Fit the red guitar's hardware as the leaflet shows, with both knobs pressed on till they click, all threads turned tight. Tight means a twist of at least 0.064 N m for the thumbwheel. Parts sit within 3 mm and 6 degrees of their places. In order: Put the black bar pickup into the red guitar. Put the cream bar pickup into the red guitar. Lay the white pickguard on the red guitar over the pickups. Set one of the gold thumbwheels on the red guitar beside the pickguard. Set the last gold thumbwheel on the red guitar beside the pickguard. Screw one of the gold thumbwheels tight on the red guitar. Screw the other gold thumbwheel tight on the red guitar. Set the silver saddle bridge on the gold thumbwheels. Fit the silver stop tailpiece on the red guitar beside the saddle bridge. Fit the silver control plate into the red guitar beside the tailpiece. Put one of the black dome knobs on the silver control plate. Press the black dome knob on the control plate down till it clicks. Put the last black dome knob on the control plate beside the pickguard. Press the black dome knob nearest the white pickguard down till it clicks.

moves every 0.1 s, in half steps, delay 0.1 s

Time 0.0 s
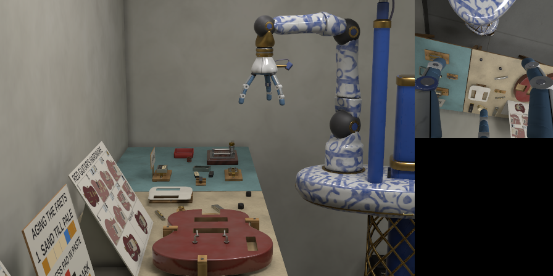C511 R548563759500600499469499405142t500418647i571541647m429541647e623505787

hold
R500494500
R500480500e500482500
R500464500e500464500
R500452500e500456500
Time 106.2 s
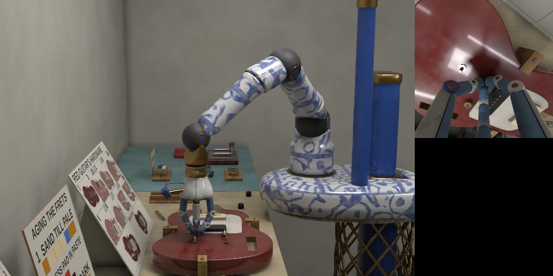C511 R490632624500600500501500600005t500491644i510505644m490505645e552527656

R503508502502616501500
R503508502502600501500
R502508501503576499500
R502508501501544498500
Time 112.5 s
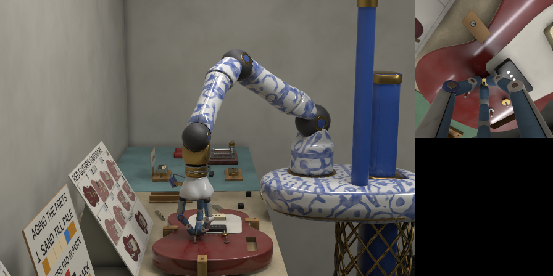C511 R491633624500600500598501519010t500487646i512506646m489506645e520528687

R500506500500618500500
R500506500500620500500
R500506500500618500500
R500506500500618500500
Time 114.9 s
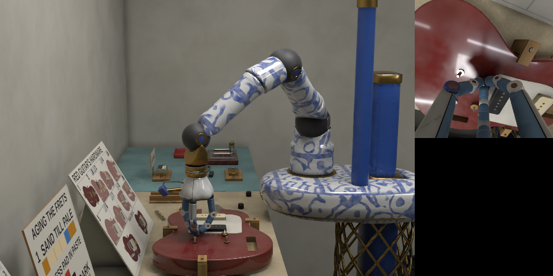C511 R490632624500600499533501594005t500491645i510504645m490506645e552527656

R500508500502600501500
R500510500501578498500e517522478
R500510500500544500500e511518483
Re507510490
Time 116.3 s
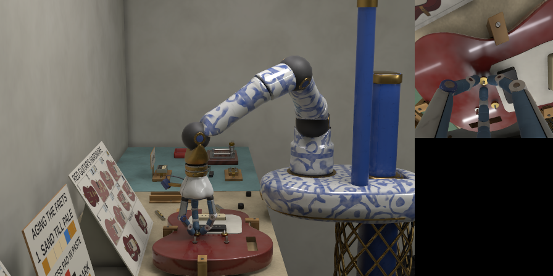C511 R490632624500600500574500568018t500483647i514508646m485508647e558531650

R500498500500386500500t500500499
R499500502500384500500
R500500500498386499500
R500498500499386497500
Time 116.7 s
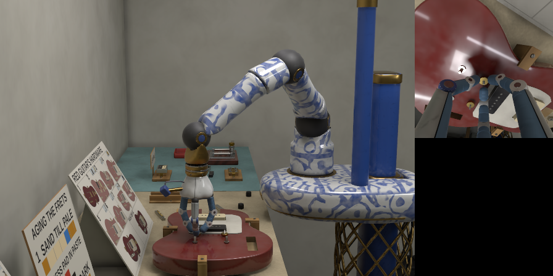C511 R490632624499600500498500600019t500483646i515509646m485509647e553527655

R500498500501384498500
R500498500500384500500
R500500500498386499500
R500500500498384499500
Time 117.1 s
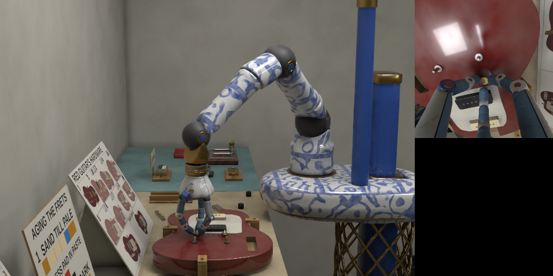C511 R491631624500600500423500564019t500483646i515509646m485509647e548524660

R500498500500384500500
R502498501500384500500
R500500500500386500500
R499500502500386500500
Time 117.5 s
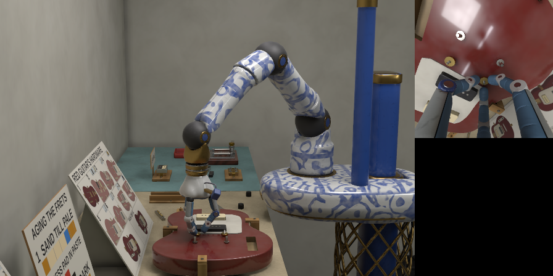C511 R491631624499600500400499494019t500483646i515509646m485509647e543522666

R500498500501384498500
R500498500501384498500
R500500500500384500500
R500500500500386500500
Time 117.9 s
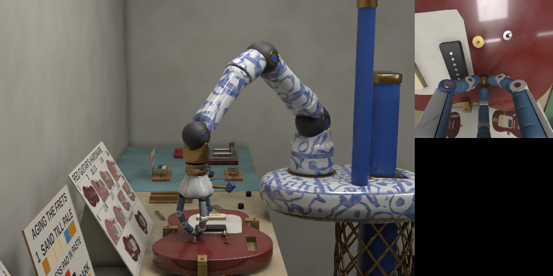C511 R491631624500600500449500414019t500483646i515509646m485509647e537522671

R500498500500386500500
R500500500500384500500
R501500503500386500500e479504520
R500498500500386500500
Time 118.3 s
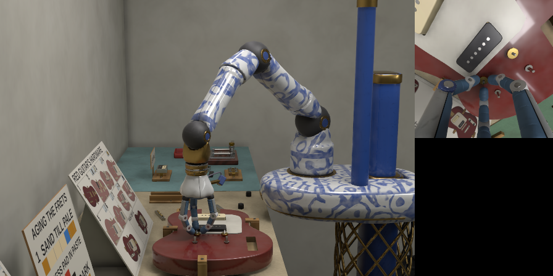C511 R491631624499600500531500405019t500483646i515509646m485509647e532522676

R500498500500384500500
R499500502500386500500
R499500502500384500500
R500500500500384500500
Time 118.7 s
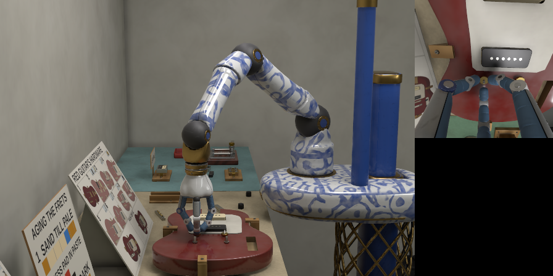C511 R491631624500600500592500462019t500483646i515509646m485509647e527524681

R500500500500386500500
R502500501500384500500
R500498500500384500500
R500498500500388500500
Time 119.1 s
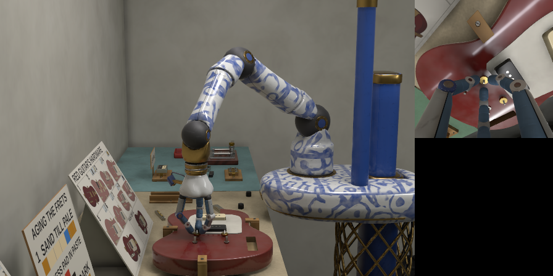C511 R491631624500600500589500546019t500483646i515509646m485509647e522526686

R500500500499404502500
R501502503499424502500
R500506500500460500500
R500512500500486500500
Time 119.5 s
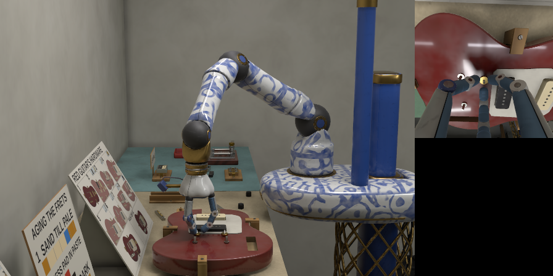C511 R491631625500600500544500590019t500483646i515509646m485509647e517529690

R501510498500498500500
hold
hold
R499502502t500502500i498499500m503499500
Rt500504500i496498500m504497500
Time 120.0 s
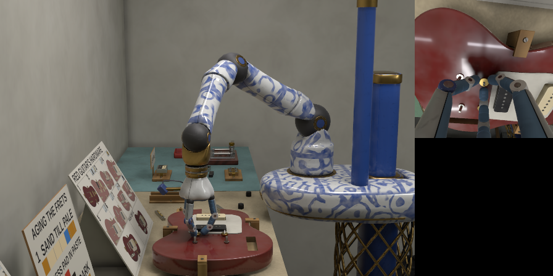C511 R491633624500600500542500591019t500483646i515509646m485509647e517531690

R499502502m504497500
R500500500500504500500t500499500i499499500m502499499
R500502500501520498500t500505497i493496496m509496495
R500502500501542498500t500511494i486492491m516492490
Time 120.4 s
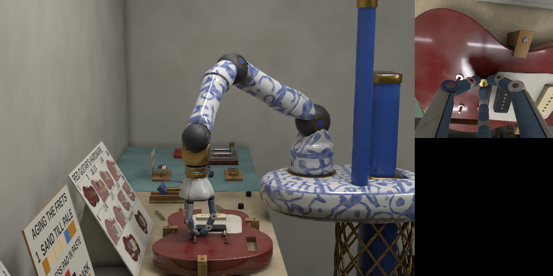C511 R491633624500600500542500591015t500485647i513508647m486508648e517531690

R500502500500576500500t500515493i482490488m519489488
R500502500500604500500t500509496i487493493m512491493
R500504500500616500500m511493494
R500504500500620500500i489494493m512493493
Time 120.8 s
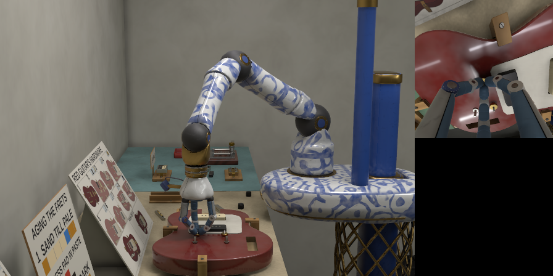C511 R491633625500600500582500557005t500491644i510505644m490506645e519529687

R500504500500620500500t500507497i488493493m513492492
R500506500501620498500t500507496i486493491m514492491
R500506500501620498500t500508495i485492490m515491490
R499506502503620499500
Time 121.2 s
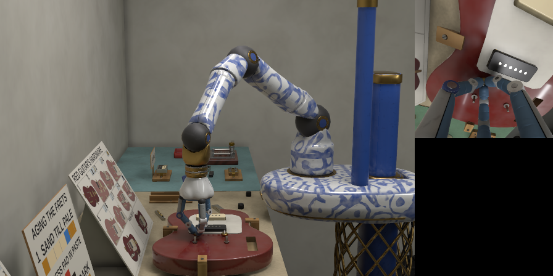C511 R491633624500600500596500473005t500490644i509505645m490506645e525525683

R499506502502618501500
R499506502500618500500
R499506502500620500500
R499506502501620498500
